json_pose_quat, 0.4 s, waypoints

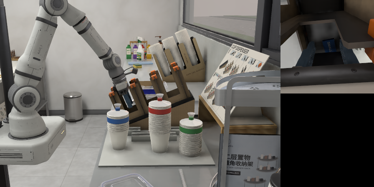R 481 239 122, 37 2 -93, 5 -100 0, 49. Camera 602 -1214 573, -5 96 -26, 100 5 -1
{"arm": {"position": [0.481, 0.239, 0.122], "rotation": [0.004, -0.982, -0.024, -0.187], "gripper": 0.049}}

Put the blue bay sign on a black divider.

{"arm": {"position": [0.489, 0.239, 0.057], "rotation": [0.003, -0.995, -0.026, -0.100]}}
